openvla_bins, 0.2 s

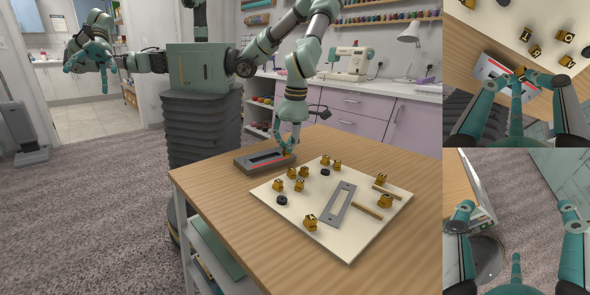R -429 -241 735, 9 95 -29, -92 19 34, 142, tips 0 -82 147, 71 41 147, -71 41 147. L 206 -9 677, -1 87 49, 8 49 -87, 9, tips 0 26 146, 4 -2 146, -6 -3 146. Base. Camera 1166, -1 -90 -43

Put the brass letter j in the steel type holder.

128 128 128 128 128 128 255 128 128 128 128 128 128 128 128 128 93 122 142 131 96 110 32 128 128 128 128 128 128 128 128 128 128 128 128
